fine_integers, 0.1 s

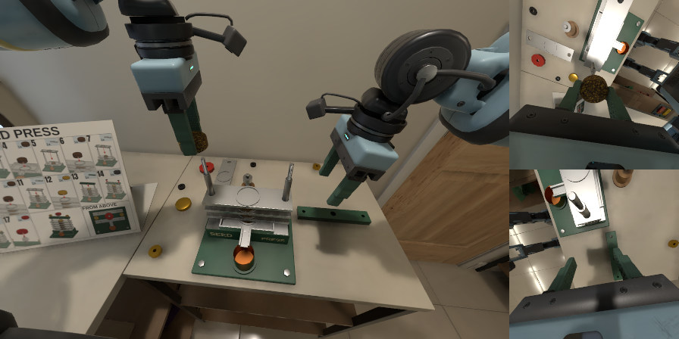R 445 -122 200, 0 17 -99, 100 -1 0, 68. L 442 136 293, 0 0 -100, -99 -16 0, 46. Base. Head 5 42. Camera 200 7 449, 74 7 -67, 9 -100 0
44465,-12203,20042,-21382,-21275,-1857,6839,44210,13599,29301,23902,-20338,-18,4617,0,0,0,883,7341

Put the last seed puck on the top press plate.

44451,-12210,20091,-21384,-21263,-1867,6839,44418,9146,28073,23914,-20324,35,4419,-15,-2,0,882,7337
